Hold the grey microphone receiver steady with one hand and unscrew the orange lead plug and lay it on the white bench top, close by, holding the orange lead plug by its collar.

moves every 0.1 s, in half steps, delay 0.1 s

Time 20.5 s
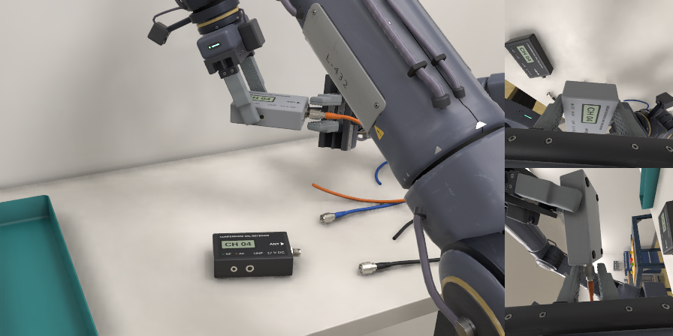C525 R523574454453471416493595471024e612567459 L504576460541591491523500597064e511511393

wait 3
R502500496
R502500496
R502500496
hold
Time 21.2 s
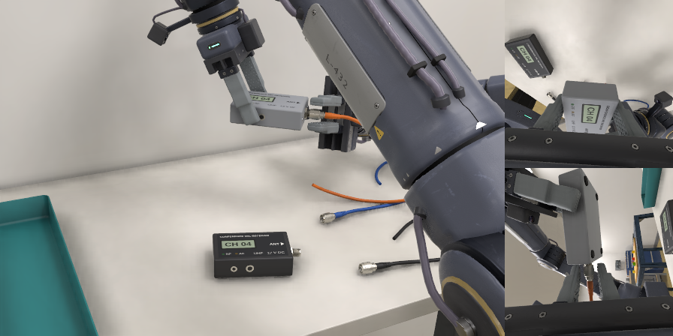C525 R524574453454471416493595471024e612567459 L504576460541591491523500597064e511511393

hold
R502498498500500500476
hold
hold
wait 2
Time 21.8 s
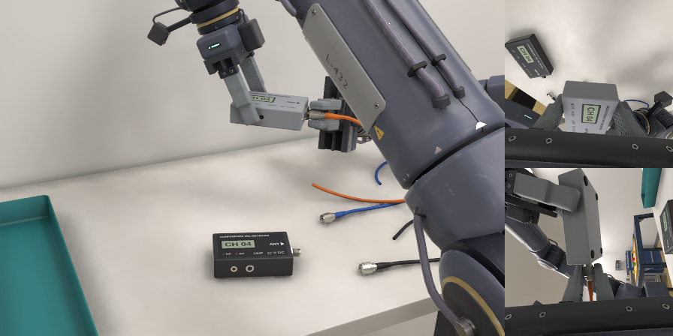C525 R524574453454471416493595471014e612567459 L504576460540591491523500597064e511511393

R502500498518500495500
R502500498547500490500e502446502
R500500496578500482500
R500504498600502476500
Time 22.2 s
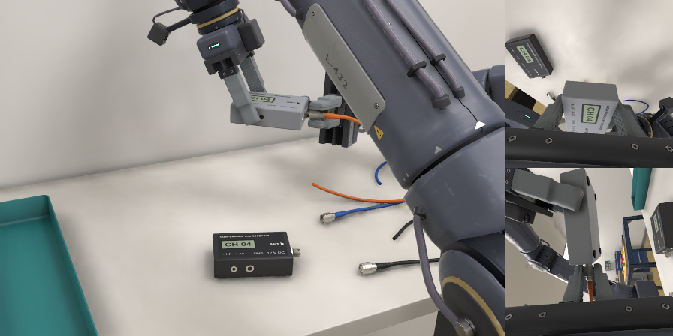C525 R524574453453486413496599486014e612562459 L504576460541591491523500597064e511511393

R502504498611502473500
R504504500615500473500
R504504502615500473500
R504502504613500473500
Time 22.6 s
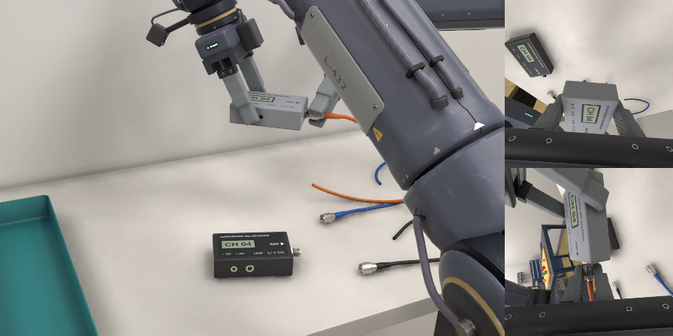C525 R523575453457559432515579559014e615528453 L504576459542590490523500597064e510512394

R503502506611500473500
R503500506615498473500
R505498506617498473500e451420366
R506496504613498473500
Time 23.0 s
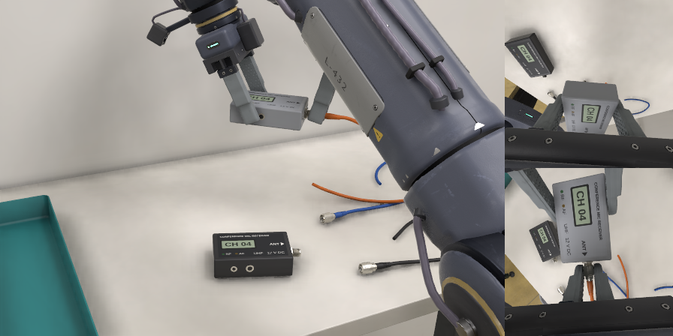C525 R524577455474597501524506597014e611500430 L504576460541590490524500597064e511512394

R504496504613500473500
R504494504613500473500
R504492504617500471500
R504490502617500471500e375590359
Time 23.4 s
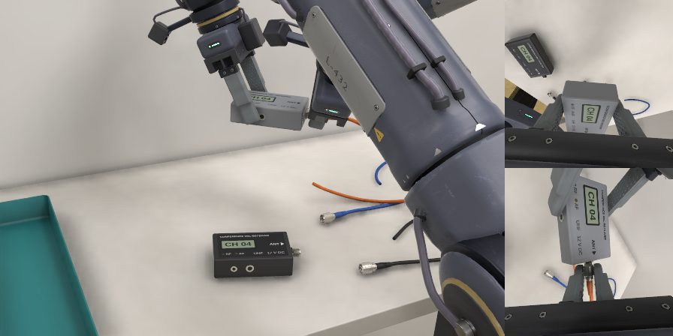C525 R525576456491569572517430569014e595494399 L505576460541591490524500597064e511511394

R502490500611500473500
R502490500608500475500
R502492496592500477500
R502494494570500484500e446620475
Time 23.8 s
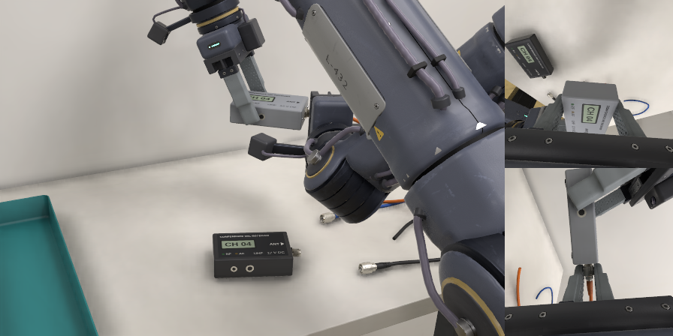C525 R524574457497494600499400494014e570518373 L504576460540591491523500597064e511511393

R502496494545500490500
Re489528507
hold
hold
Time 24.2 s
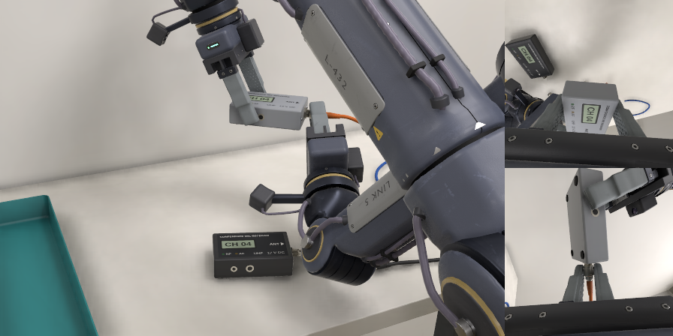C525 R524573456495460592490409460014e563535370 L504576459541591490524500597064e511511394

R502500498500500502510
hold
hold
hold
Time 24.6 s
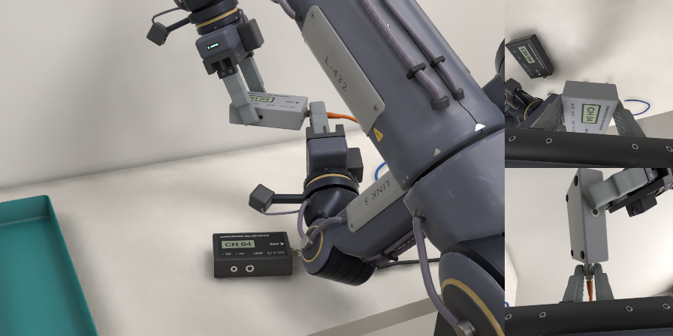C525 R524573456496461592490409460014e563535370 L504576459541591490524500597064e511511394

hold
hold
hold
R504500500480500504500
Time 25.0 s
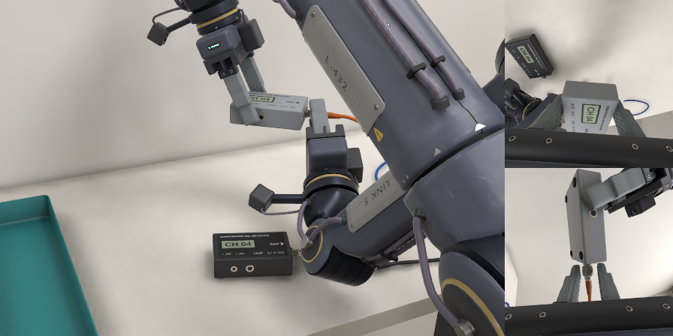C525 R524573456496461592491409460024e563535370 L504576460541591491523500597064e511511394

R504502502453500510500
R506502502422500520500
R504506500398500524500
R504506498388500525500
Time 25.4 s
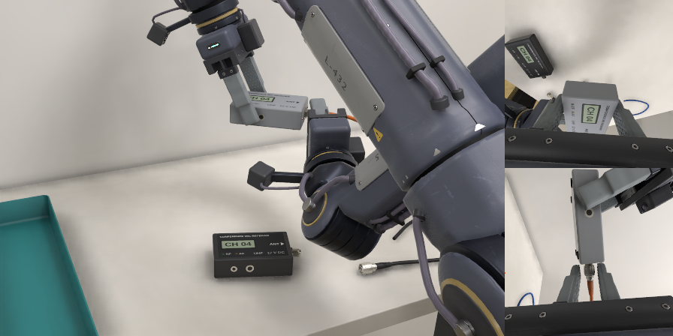C525 R524574457498491600498400491024e570519374 L504576460541591491523500597064e511511393

R502506496383500527500
R500506496385500529500
R498502494383500529500
R500502494383500529500
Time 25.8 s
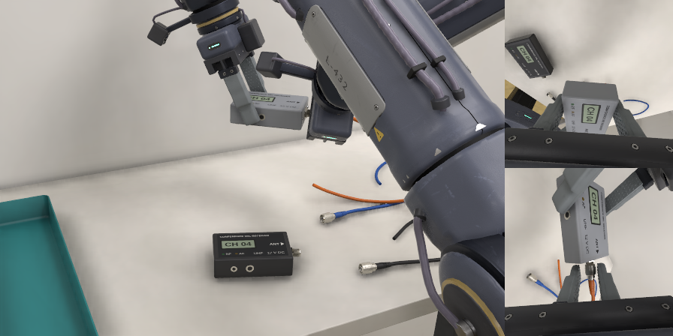C525 R525576456492565575516426566024e594495398 L504576460541591491523499597064e511511394

R500500494381500528500
R501500492383500527500
R501500492381498528500
R501500492381498528500
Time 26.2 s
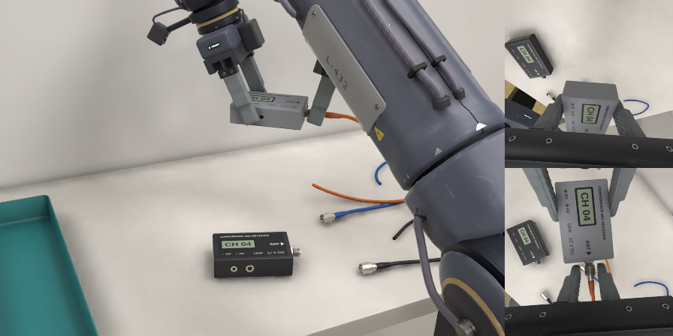C525 R524576455475597504524502597024e611500429 L504576460540591491523499597064e511511393

R500500494381500528500
R501500492381500526500e500670600
R503498492379498528500
R504498494385498527500
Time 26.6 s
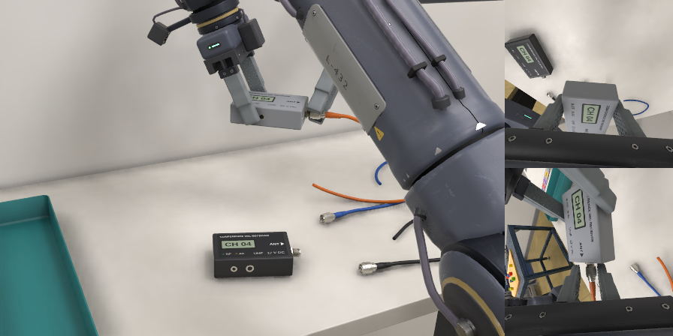C525 R523575454457561434515577561024e615527452 L504576460540591491523499597064e511511393

R504498496392498525500
R504500496406498522500
R504502496424500518500
R504502496451500510500
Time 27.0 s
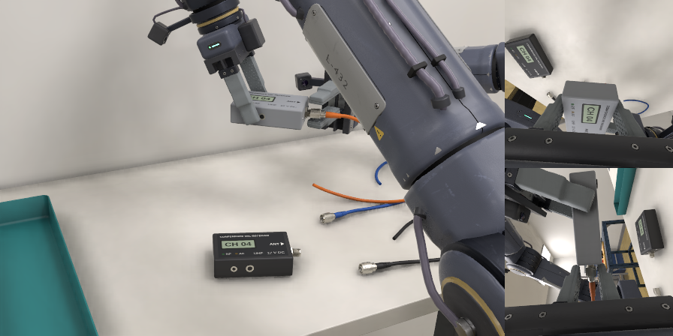C525 R523573454452491413497600492024e613560459 L504576460540591491523500597064e511511393

R504502496480498504500
hold
hold
R502500496500500500476
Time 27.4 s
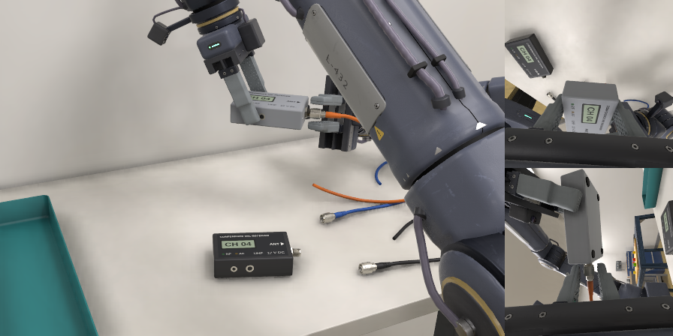C525 R524574454453470417492595470024e613568459 L504576460541591491523500597064e511511393

hold
R502498498
hold
hold
hold
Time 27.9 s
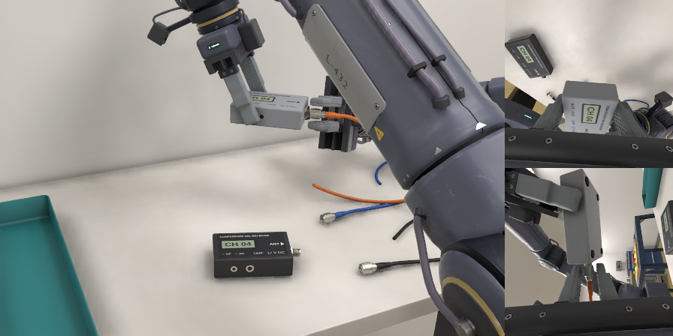C525 R524574454453470417492595470014e613568459 L504576460541591491523500597064e511511393

hold
R502500496521500494500
R502502494547500488500
R501502492578500480500
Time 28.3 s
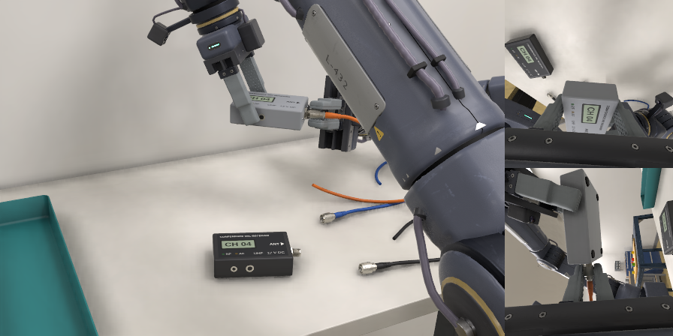C525 R524574454453475415494597475014e613566459 L504576460541591491523500597064e511511393

R500506494600498476500
R502506496611498473500
R502506498617500471500
R504504500615500473500
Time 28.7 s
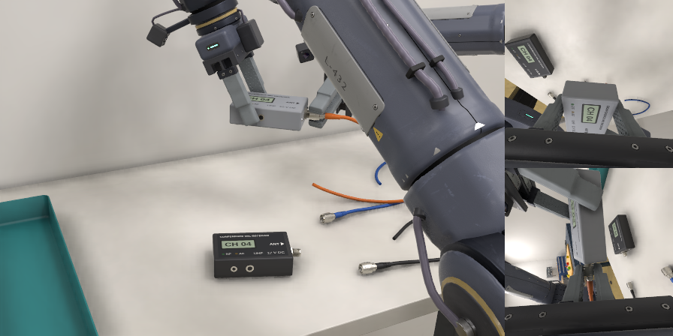C525 R523575453455541421510591541014e615538456 L504576459541590490524500597064e511511394

R504504502617498473500
R504502504613498473500
R506500504613498473500
R506500504613498473500e453422368
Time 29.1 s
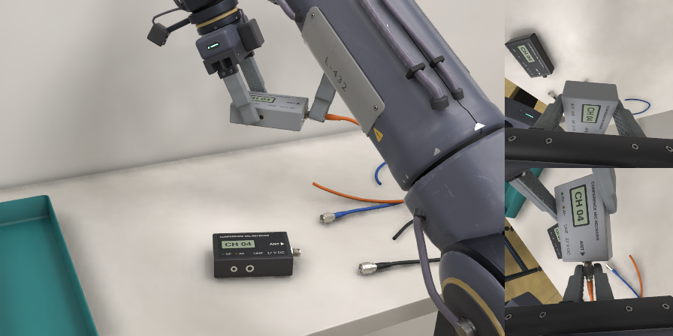C525 R524576454469593481523527594014e613506437 L504576459541590490524500597064e511512394

R506498502615498473500
R506496504615498473500
R506494502617500471500e396510347
R506494502613500473500
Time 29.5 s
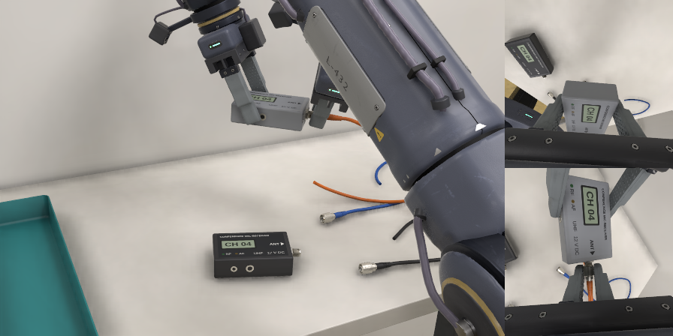C525 R525576456488580558519445581014e600493406 L505576460540591490524500597064e511511394

R506492502617500471500
R504490500613500473500
R504490498609500473500
R504492496592500477500
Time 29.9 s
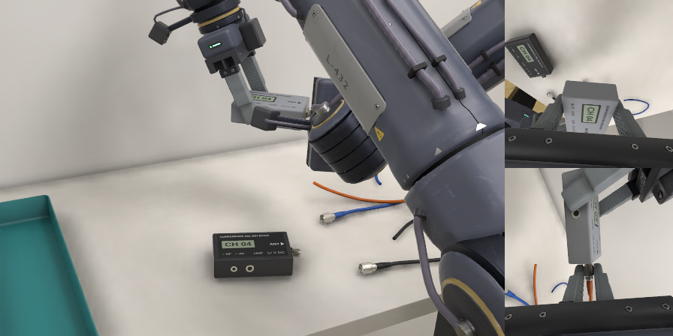C525 R525575457497514599503401514014e576509378 L505576460540591491523499597064e511511393

R504494494572500484500
R504496494545500492500
R504498494520500496500
hold
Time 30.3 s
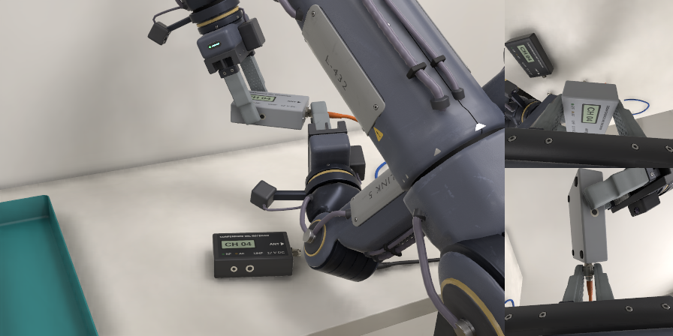C525 R525573456495463593490408462014e564534369 L505576459541591490524500597064e511511393

hold
R504502498502500502510
hold
hold
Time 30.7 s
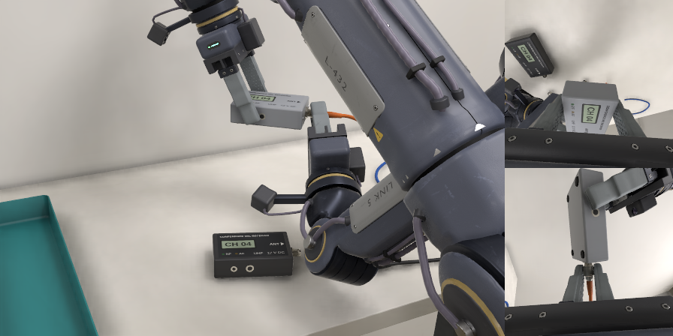C525 R525573456495461592490409460014e563535368 L504576459541591490524500597064e511511394

R506500497
hold
hold
R502500498498500500500
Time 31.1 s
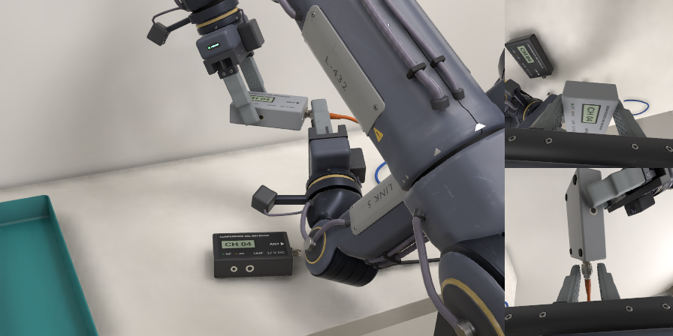C525 R525573456495460592490409460024e563535368 L504576460541591491523500597064e511511394

R502500502480500504500
R500502502453500512500
R502504502422502520500
R504506500400502524500
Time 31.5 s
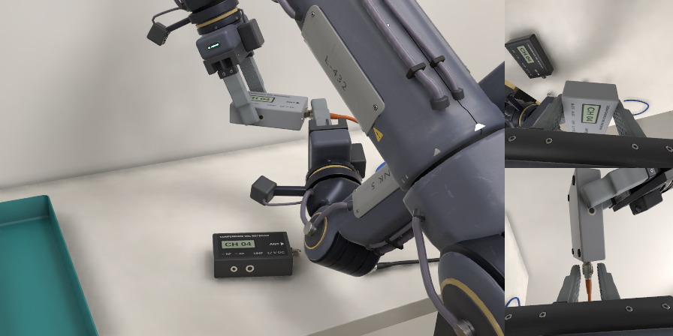C525 R525574456496475597494403475024e566527370 L504576460541591491523500597064e511511394

R504506500388500525500
R502506496383500527500
R500504496383500529500
R498504494383500529500
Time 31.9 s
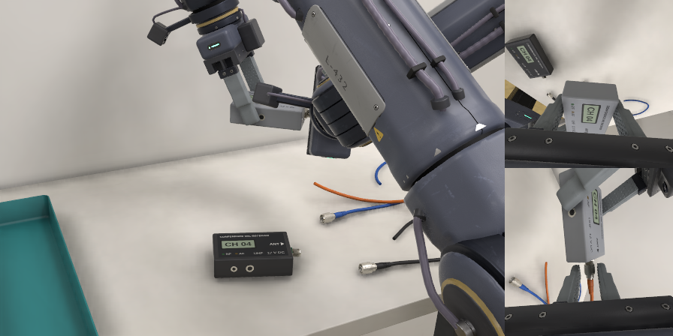C525 R525576456495549587511413549024e587498389 L504576460541591491523499597064e511511394

R498502494385500527500
R499500492385500527500
R500500494381500528500
R501500492381500528500
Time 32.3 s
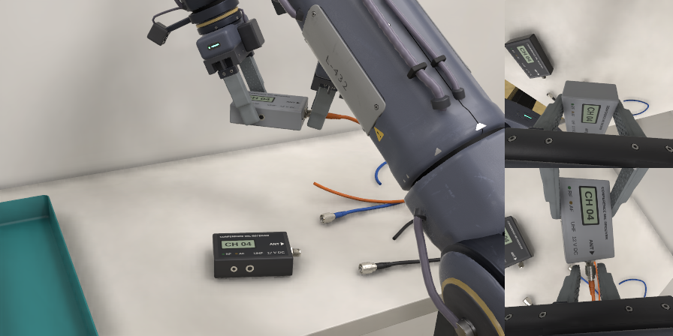C525 R524576455480595524523480595024e608496420 L504576460541591491523499597064e511511393

R501500492381500528500
R501498490381500528500e516650624
R503498492381500526500e501670604
R504498494379500526500e489682579
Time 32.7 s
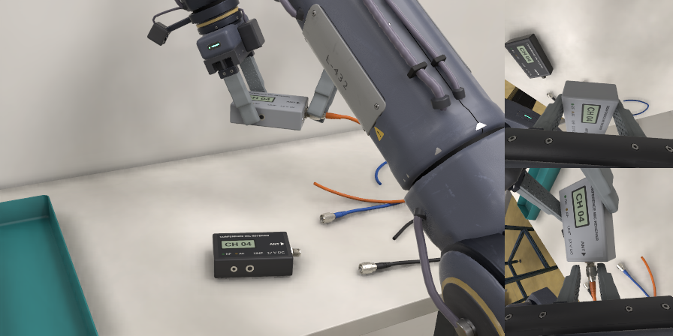C525 R523575453461576449519561577024e615518447 L504576460540591491523500597064e511511393

R502498494383500527500
R502498494387500527500
R504500496404498522500
R504500496424498518500
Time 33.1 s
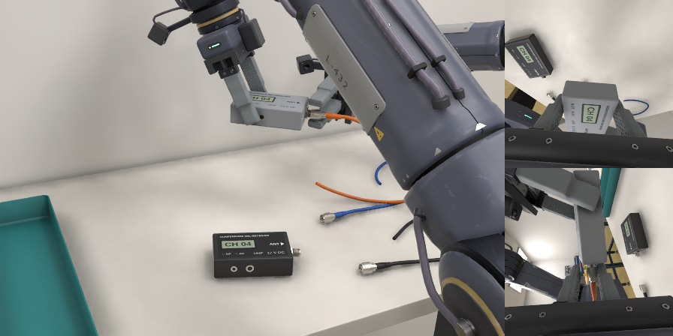C525 R523573453452507413502600507024e614552459 L504576460540591491523500597064e511511393

R504502496453498510500
R504502496480498504500
hold
R502502496498500500500
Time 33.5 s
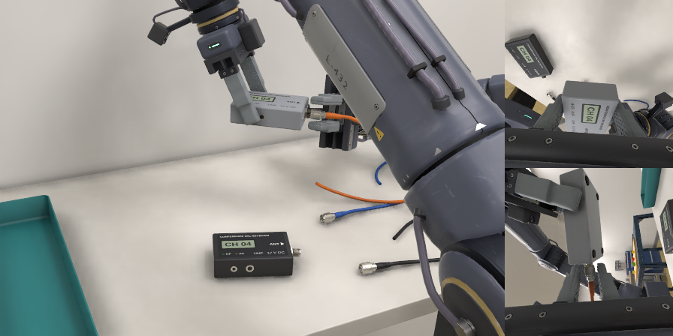C525 R524573453453471416493595471024e613567459 L504576460541591491523500597064e511511393

hold
hold
R502498498500500500476
hold
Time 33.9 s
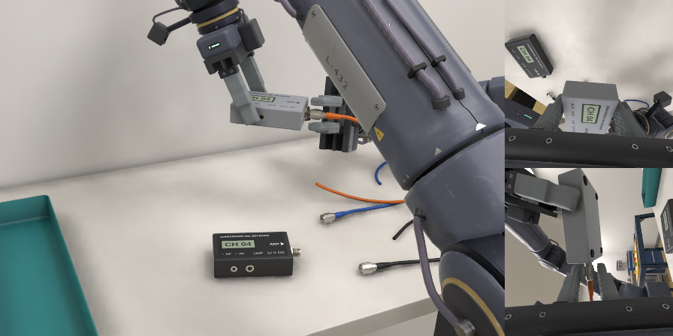C525 R524574453453470417493595470024e613568459 L504576460541591491523500597064e511511393

hold
hold
R502498496502500500500
R500500496522500496500
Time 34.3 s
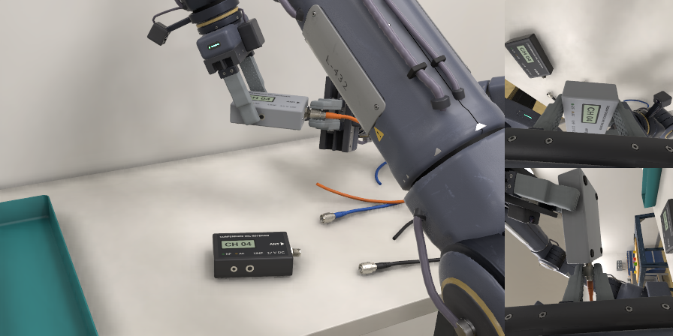C525 R524574453453470417493595470014e613568459 L504576460541591491523500597064e511511393

R500500496549500490500
R500502496580500482500
R502504496600500478500
R502504498613500473500
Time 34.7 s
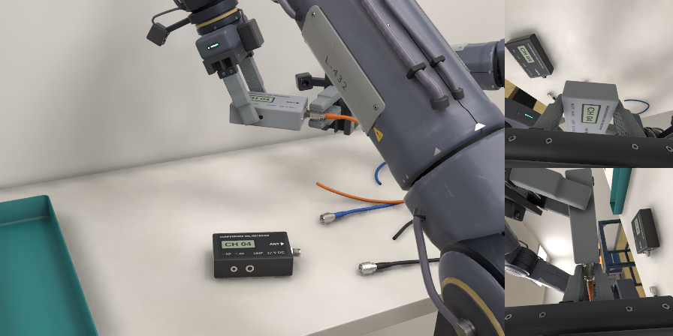C525 R524575453452511413503599511014e613555459 L504576460541591490523500597064e511511393

R502504500615500473500
R504504500613500473500
R504502502617500473500
R504502504613498473500
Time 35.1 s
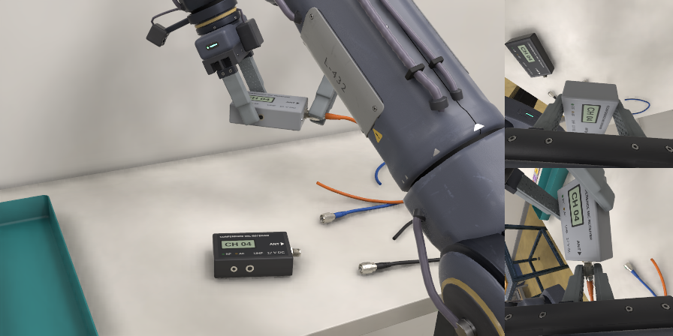C525 R524576454462581455520555581014e615519448 L504576459542590490524500597064e511512394

R504500504611498473500
R506500504615500473500
R506496504612500475500e435450360
R506496504613498473500
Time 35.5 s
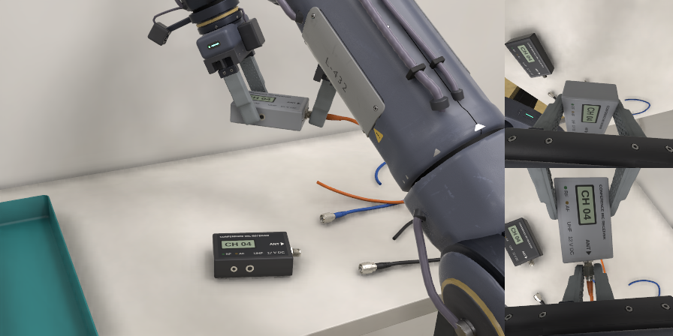C525 R525576455481593532523473593014e609496421 L505576460541591490524500597064e511512394

R504496504613500471500
R504494502613500471500
R506490500615500471500
R506490500613500473500
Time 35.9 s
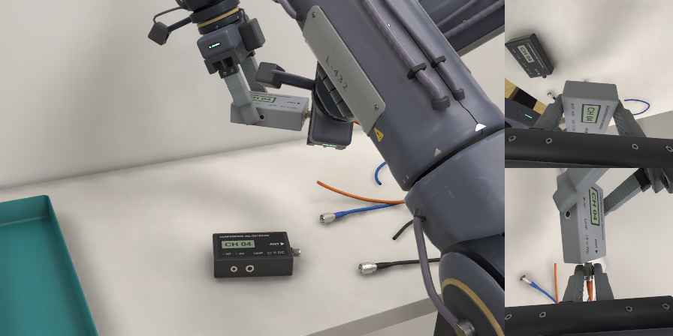C525 R525575456495543590510410543014e588498389 L504576459541591490524500597064e511511394

R504490498610500475500e393654407
R504492496592500479500
R504494496571500486500
R504498494545502492500e468578499
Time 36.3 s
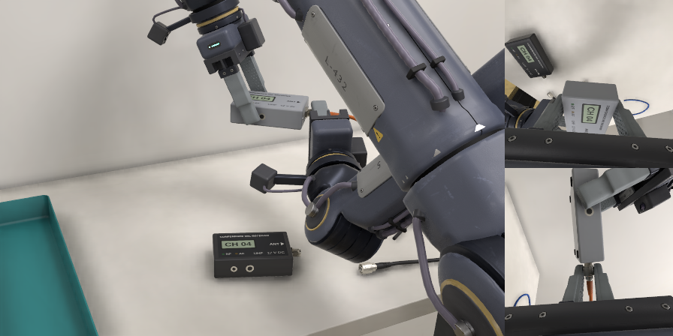C525 R525573456496474596493404473014e567525369 L504576460541591491523500597064e511511393

R504500494520502496500
hold
hold
R504500498502500502510
hold
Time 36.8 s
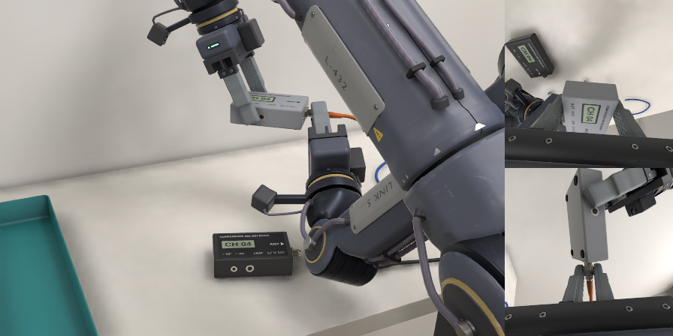C525 R525573456495460592490409460014e563535369 L504576459541591490524500597064e511511394

hold
hold
R506504498498500500500
R504504500480502504500
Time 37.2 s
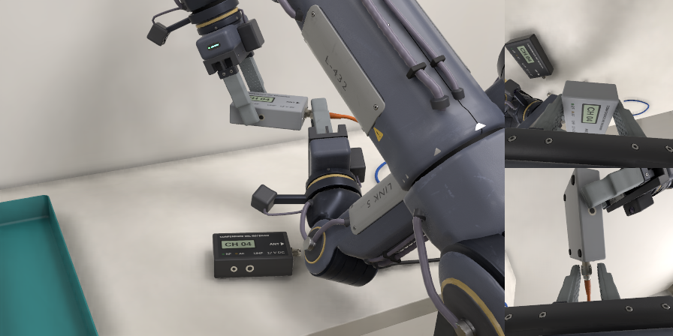C525 R525573456495459591491409459024e563535369 L504576460541591491523500597064e511511394

R500502502453502512500
R500502504422500520500
R504506502400500524500
R504508498387500527500
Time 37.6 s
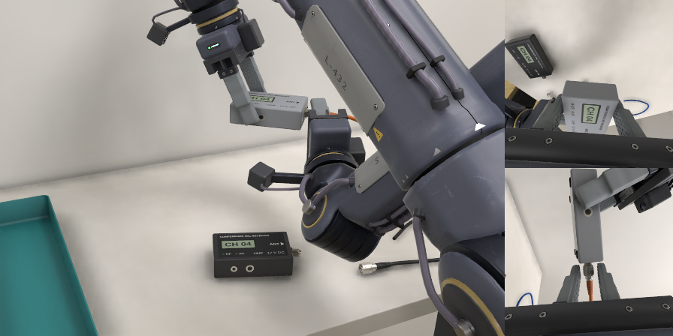C525 R525574456498490599498401490024e570520373 L504576460541591491523500597064e511511394

R502508496383500527500
R500504496381500528500
R500502494385500527500
R499502492387500527500
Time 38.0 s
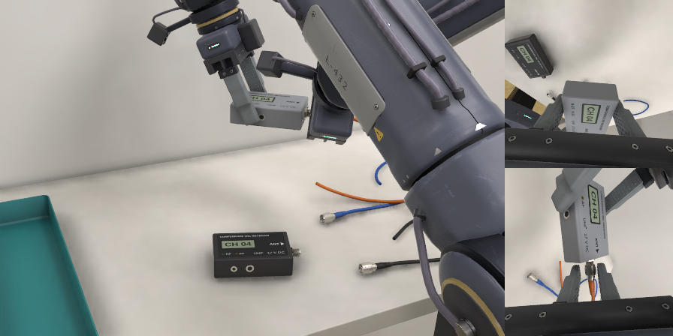C525 R525576456492566575516427566024e594495398 L504576460541591491523499597064e511511393

R498500494383500529500
R500500494383500529500
R501500492381500528500
R501500490383498529500
